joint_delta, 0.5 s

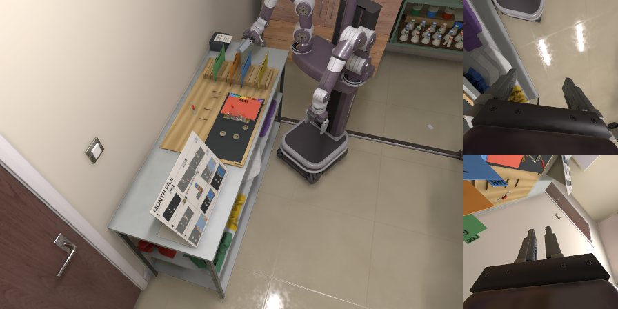R joints 58 3 28 130 -74 -70 53, 400 -352 283, 95 18 -24, -2 83 56, 20. L joints 7 10 38 99 0 33 -7, 403 229 113, 0 0 -100, 0 100 0, 94. Torso joints 685. Base. Camera 1416 864 1482, -34 -47 -81, -75 65 -6

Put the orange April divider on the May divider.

R728629467324186406425500 L499500500500499499502500 B500500500
